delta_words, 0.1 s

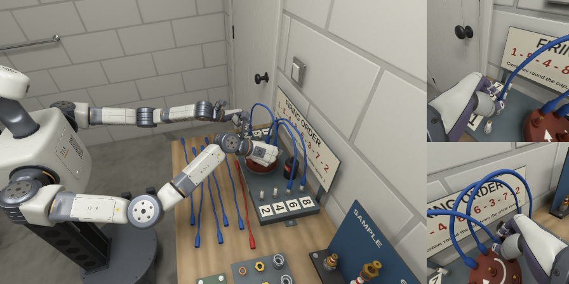R 170 612 607, 44 66 61, 80 1 -59, 1, tips 17 36 124, 17 59 125, 6 45 63, -10 43 56, -22 42 50. L 96 645 791, 63 68 -38, -56 6 -83, 1, tips 18 -37 124, 16 -59 125, 7 -45 63, -10 -43 56, -22 -42 51. Base. Camera 1580, -7 67 74, 100 10 0

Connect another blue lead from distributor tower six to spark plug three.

R right 5 down 27 tipnear 1 cw 5 tipleft 2 close 1t504535482i506466481m500499500r500500500l501499500 L right 5 down 25 ccw 4 tipleft 2 close 1t503465481i508535480m500500500r500500500l501500500 B500500500
